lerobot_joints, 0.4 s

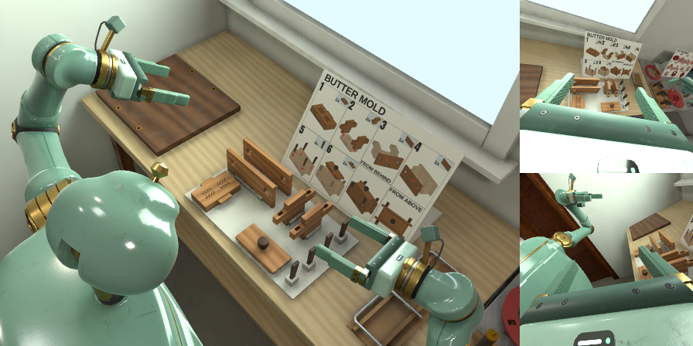R joints 58 33 -36 98 -73 85 -62, 441 -49 341, -28 96 -7, 91 24 -33, 110. L joints 19 73 53 139 -123 116 1, 344 361 452, 84 -20 -50, -15 -98 14, 110. Torso joints 348. Base. Camera 41 -365 1079, 38 53 -76, 82 -57 1
{"right_j1.pos": 57.7, "right_j2.pos": 32.8, "right_j3.pos": -36.1, "right_j4.pos": 97.8, "right_j5.pos": -72.9, "right_j6.pos": 84.5, "right_j7.pos": -61.9, "right_grip.pos": 100, "left_j1.pos": 18.9, "left_j2.pos": 73.4, "left_j3.pos": 52.9, "left_j4.pos": 139.5, "left_j5.pos": -123.1, "left_j6.pos": 116.0, "left_j7.pos": 1.3, "left_grip.pos": 100, "t1.pos": 348.1, "forward.pos": 0.0, "left.pos": 0.0, "turn_left.pos": 0.0}

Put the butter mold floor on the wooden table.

{"right_j1.pos": 57.7, "right_j2.pos": 32.7, "right_j3.pos": -36.1, "right_j4.pos": 97.7, "right_j5.pos": -73.0, "right_j6.pos": 84.5, "right_j7.pos": -61.8, "right_grip.pos": 100, "left_j1.pos": 18.8, "left_j2.pos": 73.3, "left_j3.pos": 53.0, "left_j4.pos": 139.4, "left_j5.pos": -123.1, "left_j6.pos": 116.1, "left_j7.pos": 1.1, "left_grip.pos": 100, "t1.pos": 348.2, "forward.pos": -10.1, "left.pos": 81.5, "turn_left.pos": -6.2}
